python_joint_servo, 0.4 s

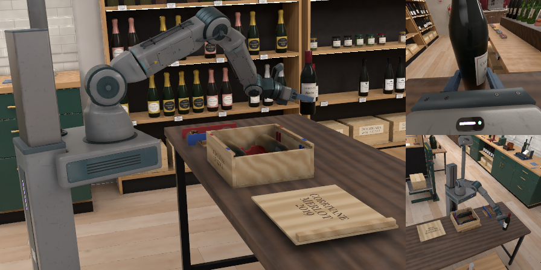R joints 12 61 29 84 -147 48 -45, 851 9 955, 92 -26 -31, -26 -96 3, 59. Torso joints 551. Base. Camera -413 -1408 1306, 48 84 -25, 86 -50 -5
arm.servo_j([0.202, 1.072, 0.500, 1.463, -2.558, 0.835, -0.791])
arm.gripper.move(0.059)
torso.move(0.551)
base.move(0.000, 0.000, 0.000)

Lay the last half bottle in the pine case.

arm.servo_j([0.303, 0.790, 0.426, 1.718, -2.425, 0.522, -1.014])
arm.gripper.move(0.048)
